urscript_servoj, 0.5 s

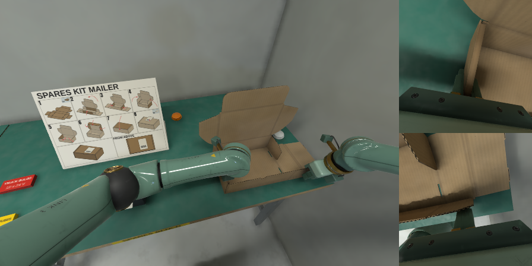R joints 84 73 -110 103 89 -53 38, 438 -392 836, 22 11 -97, 22 -97 -6, 0. L joints 57 -6 -82 74 61 -109 125, 469 -75 822, 39 9 -92, 22 -98 -1, 9. Torso joints 344. Base. Head 0 47. Camera 142 0 1381, 68 0 -73, 0 -100 0
servoj([1.4649, 1.2684, -1.9244, 1.8058, 1.5462, -0.9305, 0.6701]) # right
rq_move(255) # right
servoj([1.0023, -0.1040, -1.4263, 1.2871, 1.0670, -1.9083, 2.1806]) # left
rq_move(234) # left
set_torso([0.344])
set_base([0.000, 0.000, 0.0000])
set_head([0.0009, 0.8192])

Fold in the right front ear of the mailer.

servoj([1.5377, 0.9426, -1.9146, 1.4802, 2.0076, -1.2096, 0.6094]) # right
servoj([0.9957, -0.1120, -1.4483, 1.2694, 1.0311, -1.8944, 2.1939]) # left
rq_move(254) # left
set_head([0.0008, 0.8208])
